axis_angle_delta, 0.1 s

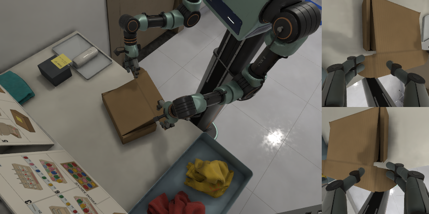R 402 -140 160, 7 39 -92, 1 -92 -39, 48, tips 0 -33 146, 12 32 147, -12 32 146. L 397 138 171, 3 -40 -92, -4 -92 40, 49, tips 0 34 146, 12 -32 147, -12 -32 147. Base. Camera 738 513 1080, -34 -39 -86, -87 48 12

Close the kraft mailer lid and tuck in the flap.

right position: 0.0 0.0 0.0; rotation: 0.87 -0.48 -0.05 0.1; gripper: 4.8; thumb: 0.0 0.0 0.0; index: 0.0 0.0 0.0; middle: 0.0 0.0 0.1
left position: -1.4 0.1 -1.3; rotation: -0.37 0.93 0.03 1.2; gripper: 4.9; thumb: 0.0 0.0 0.0; index: 0.0 0.0 0.0; middle: 0.0 0.0 0.0
base: 0.0 0.0 0.0
